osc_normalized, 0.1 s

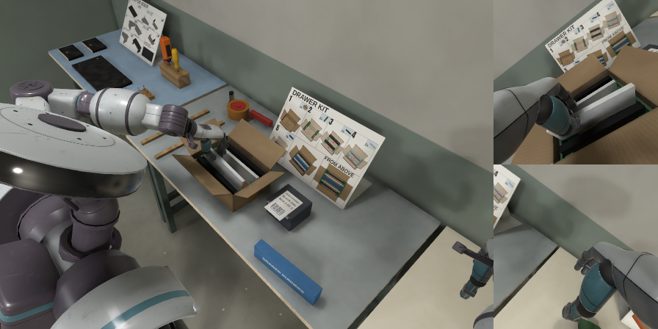R 757 -495 236, 0 2 -100, 100 10 1, 85, tips 21 5 153, 30 110 155, 6 110 155. L 584 335 141, 4 1 -100, -100 0 -4, 6, tips 21 -56 151, 29 -81 154, 6 -82 154. Base. Camera 93 -436 1009, 45 54 -71, 76 -65 0

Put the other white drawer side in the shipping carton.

[0.000, 0.000, 0.000, 0.000, 0.000, 0.000, -0.43, 0.000, 0.000, 0.000, 0.000, 0.000, 0.000, 0.000, 0.000, 0.000, 0.003, 0.004, -0.003, -0.016, -0.009, 0.002, 1.00, 0.000, 0.000, 0.000, 0.000, 0.000, 0.000, 0.000, 0.000, 0.000, 0.000, 0.000, 0.000]
